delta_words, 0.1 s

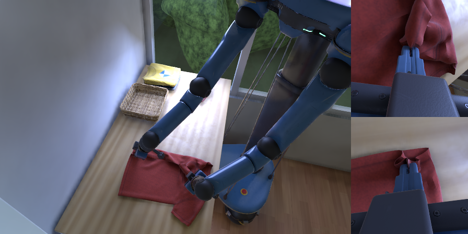R -158 1013 644, -35 90 28, 22 -21 95, 3. L 105 1007 516, -12 77 63, 69 -39 61, 3. Base. Camera 1036, 2 75 66, 100 -3 0

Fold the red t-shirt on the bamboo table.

R left 1 down 1 near 3 tipnear 1 open 2 L right 0 close 3 B500500500
